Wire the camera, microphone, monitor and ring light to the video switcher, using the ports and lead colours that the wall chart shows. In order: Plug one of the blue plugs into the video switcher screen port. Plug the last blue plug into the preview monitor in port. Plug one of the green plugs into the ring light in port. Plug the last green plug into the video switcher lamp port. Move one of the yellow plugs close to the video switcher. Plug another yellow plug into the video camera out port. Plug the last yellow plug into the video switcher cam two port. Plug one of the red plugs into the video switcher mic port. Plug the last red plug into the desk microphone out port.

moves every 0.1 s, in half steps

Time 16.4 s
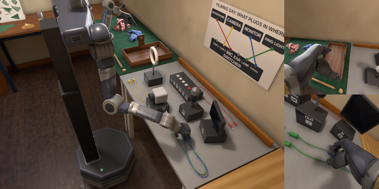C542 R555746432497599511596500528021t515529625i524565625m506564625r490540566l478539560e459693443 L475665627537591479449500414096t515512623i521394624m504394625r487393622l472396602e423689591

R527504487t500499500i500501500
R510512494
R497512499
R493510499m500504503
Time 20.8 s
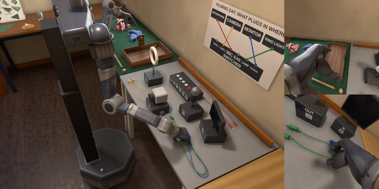C542 R551751429497599511596500528022t515528624i523566626m506564625r490540566l478539560e458694444 L475665627537591479449500414096t515512623i521394624m504394625r487393622l472396602e423689591

R497500499
hold
Rm500502501
R496496500
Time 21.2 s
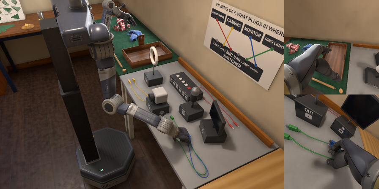C542 R551751428497599511596500528022t515528624i523566626m506565626r490540566l478539560e458694444 L475665627537591479449500414096t515512623i521394624m504394625r487393622l472396602e423689591

R496484500m500503501
R500472500m500501500
R503464501m500499499
R511470500t500499500i500501500m500500499
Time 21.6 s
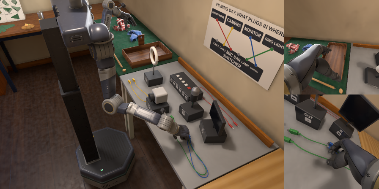C542 R551745429497599511596500528023t515528625i523566626m506566626r490540566l478539560e458694444 L475665627537591479449500414096t515512623i521394624m504394625r487393622l472396602e423689591

R524484501
R534496503499502498500t500497500i500502500m500502500
R536500505t500498500
R532502504501500497500t500498500i500502500m500502500
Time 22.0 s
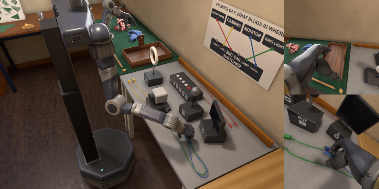C542 R559745429498599510596499527027t515526625i523568626m506568625r490540566l478539560e463692440 L475665627537591479449500414096t515512623i521394624m504394625r487393622l472396602e423689591

R525500503501500497500
R516498502
hold
hold
R497500499
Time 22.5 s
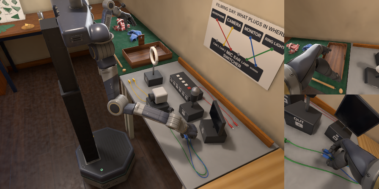C542 R562745430499599511596499527029t515525625i523569626m506569625r490540566l478539560e466690439 L475665627537591479449500414096t515512623i521394624m504394625r487393622l472396602e423689591

hold
hold
R493496505496502500500t500501500i500498500m500498500
R489496509493502499500t500503500i500497500m500497500
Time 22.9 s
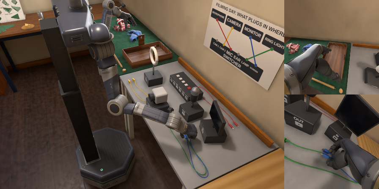C542 R562745430499600509596499527028t515525624i523568626m506569625r490540566l478539560e465691439 L475665626537591479449500414096t515512623i521394624m504394625r487393622l472396602e423689591

R487496510493502499500t501508498i500496499m500497499r500500499l500500499
R489498509494502500500t500502500i500498500m500498500
R492506507491500499500t501507498i500496499m500496499
R495514504491500499500t500497500i500501500m500501500l501500500
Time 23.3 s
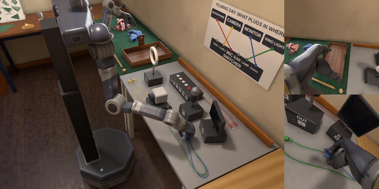C542 R560745432499600504597500526019t515530624i524564625m506565625r490540566l478539559e462693442 L475665627537591479449500414096t515512623i521394624m504394625r487393622l472396602e423689591

R496512500496500500500t500498500i500501500m500501500
R496508500
R493504499t500499501
R490504497
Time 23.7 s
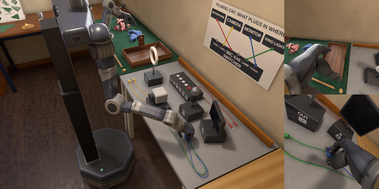C542 R559747431499600502597500526022t515528624i524565625m506566625r490540566l479539559e461693443 L475665627537591479449500414096t515512623i521394624m504394625r487393622l472396602e423689591

R490502497
R490502497
R490502497
R493502499
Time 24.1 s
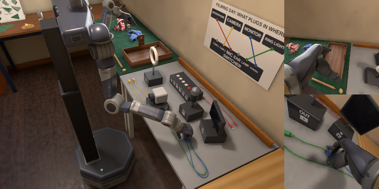C542 R557748431499600502597500526022t515528624i524565625m506566625r490540566l479539559e460694444 L475665627537591479449500414096t515512623i521394624m504394625r487393622l472396602e423689591

R493502499
R491504499
R490502497
R488500496
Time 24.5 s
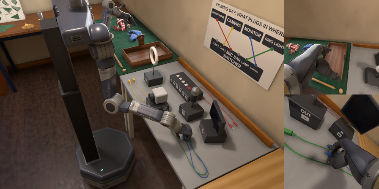C542 R556749431500600502597500526022t515528624i524565625m506566625r490540566l479539559e459694445 L475665627537591479449500414096t515512623i521394624m504394625r487393622l472396602e423689591

R485502495
R483502496m500499501
R483500496
R483502496
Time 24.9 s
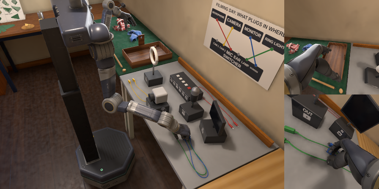C542 R553749430500600502597500526022t515528624i524566625m506565626r490540566l479539559e457695447 L475665627537591479449500414096t515512623i521394624m504394625r487393622l472396602e423689591

R483502494
R485500495504500500500m500501500
R490498496510500503500
R494496496510500504500
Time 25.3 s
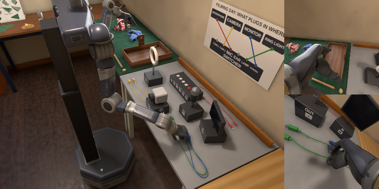C542 R550749429499600505597500526022t515528624i523565625m506565626r490540566l479539559e456695448 L475665627537591479449500414096t515512623i521394624m504394625r487393622l472396602e423689591

R498496496507500501500
hold
R498498501
hold
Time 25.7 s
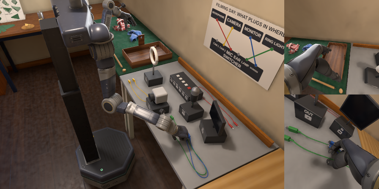C542 R550749429498600508597500526022t515528624i523565625m506566626r490540566l479539559e457695446 L475665627537591479449500414096t515512623i521394624m504394625r487393622l472396602e423689591

hold
hold
R497488499
R500478500t500499500i500501500m500501499e500496489
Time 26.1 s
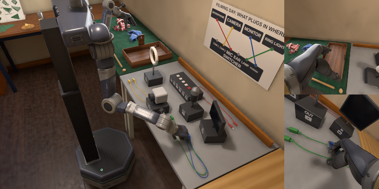C542 R550747429498600508597500526022t515528624i523565625m506566626r490540566l479539559e457695447 L475665627537591479449500414096t515512623i521394624m504394625r487393622l472396602e423689591

R513478501
R528484504t500497500i500502500m500502500
R539492506498500501500t500498500i500502500
R543496506497500499500t500498500i500502500m500502500
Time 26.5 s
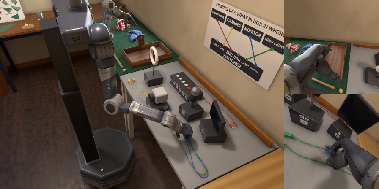C542 R557745430498600507597500526027t515526624i524567625m506568625r490540566l479539559e460693442 L475665627537591479449500414096t515512623i521394624m504394625r487393622l472396602e423689590

R539498506
R530498505t500499500i500501500
R514498503
hold
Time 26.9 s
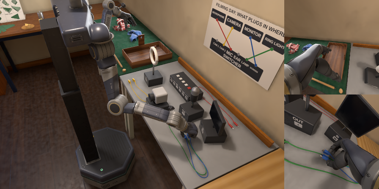C542 R563745431498600507597500526029t515525624i524569625m506569625r490540566l479539559e465691439 L475665627537591479449500414096t515512623i521394624m504394625r487393622l472396602e423689591

hold
hold
hold
R484502502t500503500m500499500
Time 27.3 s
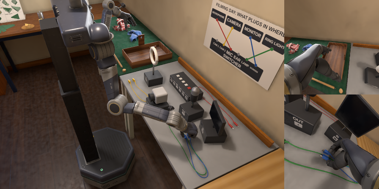C542 R563745431499600507597500526029t515525624i524569625m506569625r490540566l479539559e465691439 L475665627537591479449500414096t515512623i521394624m504394625r487393622l472396602e423689590

R472506505498502501500t501508498i500497499m500497499r500500499l500500499
R478510505t500503500i500499500m500499500r500500501l500500501
R493512503500500500500t500498500r500500501
R503512501l500500501
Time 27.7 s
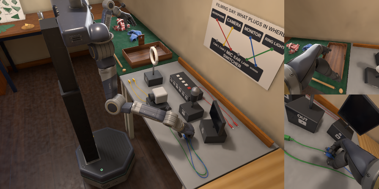C542 R559747432498600506597500525025t515528624i524568625m507567625r490540566l479539560e462692442 L475665627537591479449500414096t515512623i521394624m504394625r487393622l472396602e423689591

R507510501
R507508501
R508506503
R503508503m500501501
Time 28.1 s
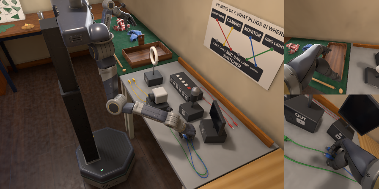C542 R561749432498600506597500525025t515526624i524568625m506565624r490540566l479539560e464692441 L475665627537591479449500414096t515512623i521394624m504394625r487393622l472396602e423689590

R501512502
hold
hold
hold
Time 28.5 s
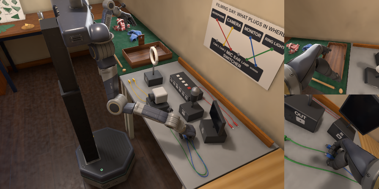C542 R562750432498600506597500525026t515526624i524568625m506567626r490540566l479539560e464692441 L475665627537591479449500414096t515512623i521394624m504394625r487393622l472396602e423689590

R496498500t500504500i500496500m500495500
hold
Ri500496500m500494499
Rt500503500i500496500m500494499
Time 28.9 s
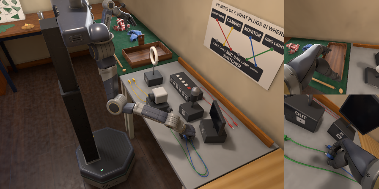C542 R561750432498600506597500525018t515530624i524563625m506562625r490540566l479539560e464692441 L475665627537591479449500414096t515512623i521394624m504394625r487393622l472396602e423689591

Rt500503500i500496500m500495500
Rt500503500i500496500m500496500
Rt500503500i500495500m500495500
Rt500504500i500495500m500495500
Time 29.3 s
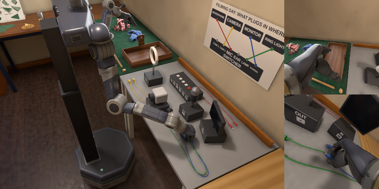C542 R561750432498600506597500525010t515533624i524558626m507556626r490540566l479539560e464692441 L475665627537591479449500414096t515512623i521394624m504394625r487393622l472396602e423689591

Rt500499500i500495500m500497500
Rt500507498i499497499m499497498r500500499l500500499
Rt502523491i498490496m499490494r500500497l500500497
Rt505537482i497485492m498484490l501500497
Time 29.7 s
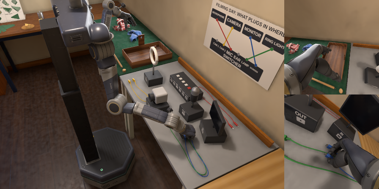C542 R561750432498600506597500525006t515535624i524556625m507555625r490540564l478539558e464692441 L475665627537591479449500414096t515512623i521394624m504394625r487393622l472396602e423689591

Rt505539480i496482491m499481489r500500497
Ri496481491r500500497l501501497
hold
Ri502479490r500500497
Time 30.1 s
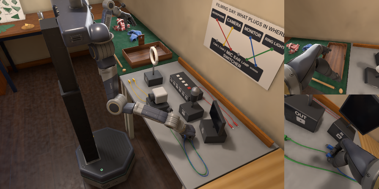C542 R561750432498600506597500525004t517536624i516557625m504553624r490540561l479540555e464692441 L475665627537591479449500414096t515512623i521394624m504394625r487393622l472396602e423689591

Ri503478490m500483490r500500497l500500498
hold
Rt501537480i498479490r500501497l500501498
Ri496481491m498481488l500501498
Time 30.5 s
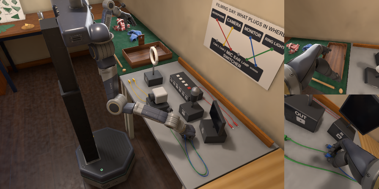C542 R561750432498600506597500525005t517536624i525555625m507555626r490541558l479541553e464692441 L475665627537591479449500414096t515512623i521394624m504394625r487393622l472396602e423689591

hold
R496498500500498500500
R490494497500492500500i495482492r500501499l500501499
R485494495500490500500
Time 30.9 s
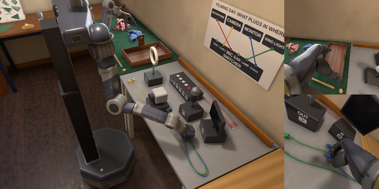C542 R560750432498600506596500529005t516536624i523556625m506555626r490541557l478542551e464692441 L475665627537591479449500414096t515512623i521394624m504394625r487393622l472396602e423689591

R483500496500490500500
R486504497500490500500t501522492i499489496m499488494
R491502499t500502499i501498499m500499499
Rt500499500i502501500m500501500
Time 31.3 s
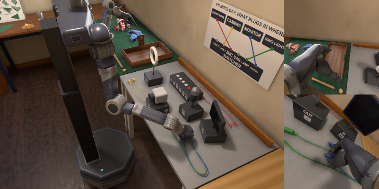C542 R558750431497600506594500534007t515534624i523557625m506556626r490542556l478542551e463692441 L475665627537591479449500414096t515512623i521394624m504394625r487393622l472396602e423689591

Rt500498500i501503500m500503500
Rt500497500i500504500m500503500
Rt500494500i500507500m500509500r500499502l500499502
Rr500499504l500499503
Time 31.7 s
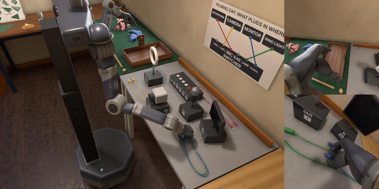C542 R558750431497600506594500533018t515529624i523563625m506562626r490541557l478541552e463692441 L475665627537591479449500414096t515512623i521394624m504394625r487393622l472396602e423689591

Rt500497500m500505499l501497504
Rr500499506l500499504
Rl500500503
R497492499r500500504l500500503
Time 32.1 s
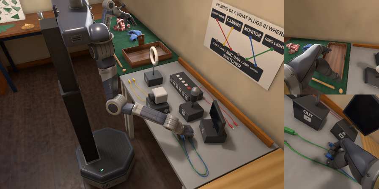C542 R558750431497600506594501533022t515528624i524565626m506565625r491540564l478540557e463692441 L475665627537591479449500414096t515512623i521394624m504394625r487393622l472396602e423689591

R497482499r500500502
R497474499r500500502l501499503
R498472501l501500501
R497476497502504499500t500497500i500504500m500504500l500500501
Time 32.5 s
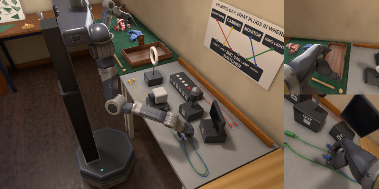C542 R558745431498600506594500533023t515528624i524565626m506565625r491540566l479539559e463692441 L475665627537591479449500414096t515512623i521394624m504394625r487393622l472396602e423689591

R495486489504512500500
R495496487507514501500
R497498493
hold
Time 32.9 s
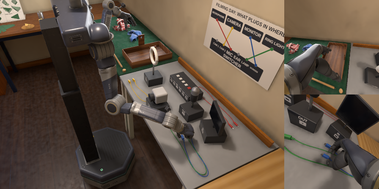C542 R557744429498599510597500526029t515525624i524569626m506569625r491540566l478539559e462692441 L475665627537591479449500414096t515512623i521394624m504394625r487393622l472396602e423689591

hold
hold
R498506505t500501500i500499500
R496512512t500509499i500495499m500497499r500500499l501500499
R496516510501502502500t500503500i500497500m500497500r499500500l501500500
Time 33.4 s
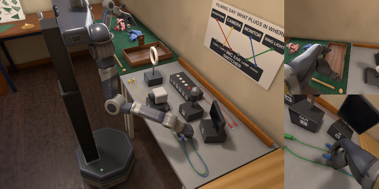C542 R557746431497599510597500526023t515529624i524566625m506568624r490540566l479539559e462692442 L475665627537591479449500414096t515512623i521394624m504394625r487393622l472396602e423689591

R498516505t500508498i500495499m500496499r500500499
R496510500t502518494i499490497m500491497r500501498l500500498
R493504499t500501500i500499500m500499500r500501500l500500501
R493498499t500505499i499497500m500497500r500500499l500500499
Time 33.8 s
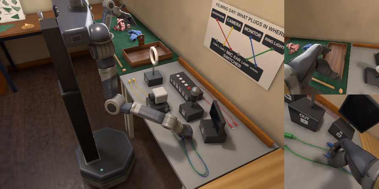C542 R557748431497599510597500525008t516538621i523561624m506562623r490541565l479539559e462693442 L475665627537591479449500414096t515512623i521394624m504394625r487393622l472396602e423689591

R493498499t499486504i501507502m500504502r500500502l500500501
R493500499t499488503i501504501l500500501
R493500499t499491502
R493498499i500501500m500501501
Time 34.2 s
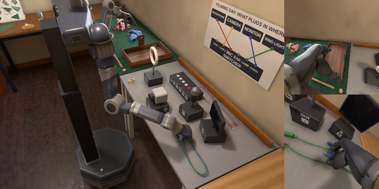C542 R555748431497599510597501525023t515527624i524565625m506565625r490541566l479539560e461693443 L475665627537591479449500414096t515512623i521394624m504394625r487393622l472396602e423689591

R493498499t500501500
hold
R495498498
R493498499
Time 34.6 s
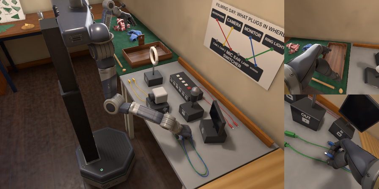C542 R554748430497599510597501525022t515528625i524565625m506565625r490541566l479539560e460693443 L475665627537591479449500414096t515512623i521394624m504394625r487393622l472396602e423689591

R493498499
R493498499
R490498497
R490500497
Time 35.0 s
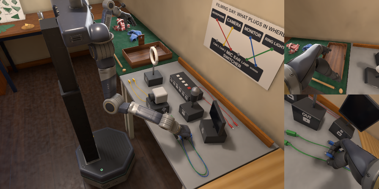C542 R553748430497599510597500525022t515528625i524565625m506565625r490541566l479539560e459693444 L475665627537591479449500414096t515512623i521394624m504394625r487393622l472396602e423689591

R490500497e492500497
R488500498
R488500496
R488502498
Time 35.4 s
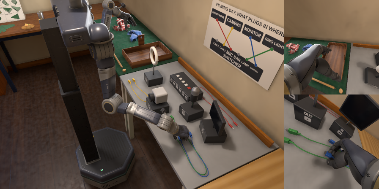C542 R551748429497599510597500525022t515528625i524565625m506565625r490541566l479539560e458694444 L475665627537591479449500414096t515512623i521394624m504394625r487393622l472396602e423689591

R490502497
hold
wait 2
Rm500501500
R503498501499500503500t500498500i500502500m500503500
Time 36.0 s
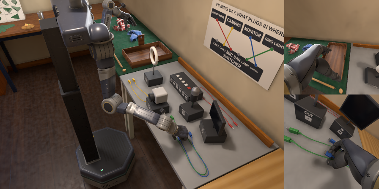C542 R550749429497599510597500525022t515528625i524565625m506565625r490541566l479539560e457694445 L475665627537591479449500414096t515512623i521394624m504394625r487393622l472396602e423689591

R517492506495502515500m500504500
R530490509494504528500t500498500i500502500m500504500
R525508507492502533500m500502500
R512524504491498532500t500506500i500495500m500495500
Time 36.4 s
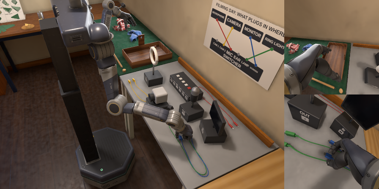C542 R554749431479598506595519524027t515526625i524567625m506569625r490541566l479539560e467690438 L475665627537591479449500414096t515512623i521394624m504394625r487393622l472396602e423689591

R503518501494498522500i500495500m500495500
R498506501497500510500i500495500m500496500
Rt500501500i500499500m500501501
Rt502516495i499493498m500494498r500500498l500500498
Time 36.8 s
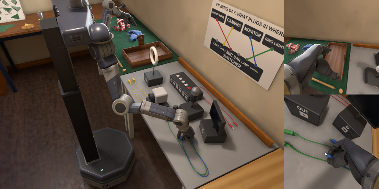C542 R555751431469595503593529524016t515532625i524562625m506563624r490541566l479539560e472687435 L475665627537591479449500414096t515512623i521394624m504394625r487393622l472396602e423689591

Rt504531487i498485495m499487495r500500497
Rt505538480i497481492m499482492l501500497
R497500499t504532482i497482492m499484492r500500497
Rt504532483i496481492m499483492r500500497l501501497
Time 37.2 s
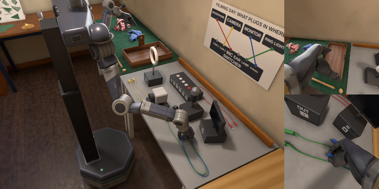C542 R555751431469595503593529524005t516540622i524559625m506560624r490540563l479539557e472687436 L475665627537591479449500414096t515512623i521394624m504394625r487393622l472396602e423689591

hold
Rr500500497l500500498
Rt505532482i499480491l500500498
Rr500500497l500500498
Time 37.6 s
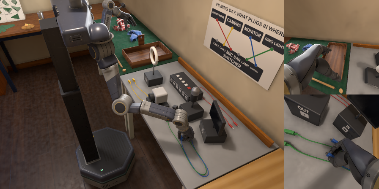C542 R555751431469595504593529524005t515540623i521560625m503559624r491540560l479540554e472687436 L475665627537591479449500414096t515512623i521394624m504394625r487393622l472396602e423689591

R501498497501500493500
R504494500503500486500t504532482r499501498l500501498
R507492501503502481500
R507492501505502481500
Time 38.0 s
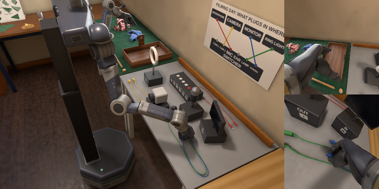C542 R556750431477597505595521524005t516540622i523560625m503559624r490541557l479541552e469689437 L475665626537591479449500414096t515512623i521394624m504394625r487393622l472396602e423689591

R507496501505502481500t503532482r500501499l500501499
R507500501505500481500
R507502501503500481500
R507502501503502481500t502530484r500502499
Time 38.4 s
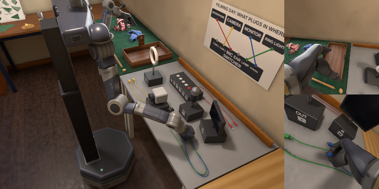C542 R559750431491599509597507524002t516541622i523558624m503558624r490542556l478542551e465691440 L475665627537591479449500414096t515512623i521394624m504394625r487393622l472396602e423689591

R505502502503502486500
R502502499501500493500t502526487i497483493
R498502501t501513495i499492497m502493497r500499500
Rt500500499i501500500m500501500
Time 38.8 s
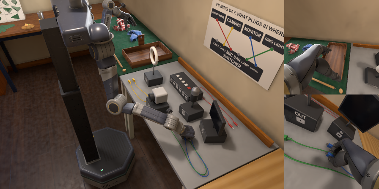C542 R560751432498599510597500523003t515540622i523559625m503558624r490543556l478542551e464692441 L475665627537591479449500414096t515512623i521394624m504394625r487393622l472396602e423689591

Rt500499500i501501500m499502500
Rt500499500i500503500m499503500
Rt500498500i499504500m499503500
Rt500499499
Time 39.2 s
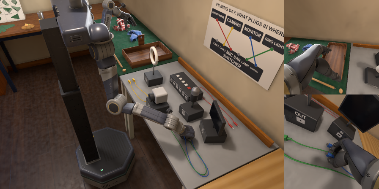C542 R560751432498599510597500523010t515537623i523562625m502562624r490542556l478542551e464692441 L475665627537591479449500414096t515512623i521394624m504394625r487393622l472396602e423689591

Rt500499499
Rt500495500i501500500m501500500r500499503l500499501
R499492498500498500500t500494502i501501501m503501501r500499504l501498505
R501484497500494500500t500494502m503502501r500498508l500499504
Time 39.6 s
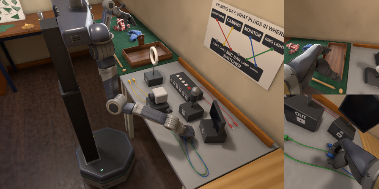C542 R560751432497599510597500524016t515533623i524564625m503563624r490541558l478541552e464692441 L475665627537591479449500414096t515512623i521394624m504394625r487393622l472396602e423689591

R500480496500492500500i500501500m503502501l500499503
R498478496500492500500t500498501l500500502
R497484497r500500502
R497492499500498500500r500500502l500500502
